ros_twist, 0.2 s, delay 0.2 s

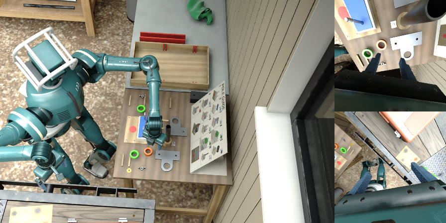R 341 -338 411, 0 0 -100, 0 -100 0, 110. L 514 126 127, 0 0 -100, 100 7 0, 52. Base. Camera 1015 -642 1871, -27 47 -84, 84 54 4

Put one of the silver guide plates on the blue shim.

right_twist: {linear: {x: 0.000, y: 0.000, z: 0.000}, angular: {x: 0.00, y: 0.00, z: 0.00}}
right_gripper: {position: 0.110}
left_twist: {linear: {x: 0.158, y: 0.018, z: -0.101}, angular: {x: 0.01, y: -0.04, z: 0.91}}
left_gripper: {position: 0.080}
cmd_vel: {linear: {x: 0.000, y: 0.000}, angular: {z: 0.00}}
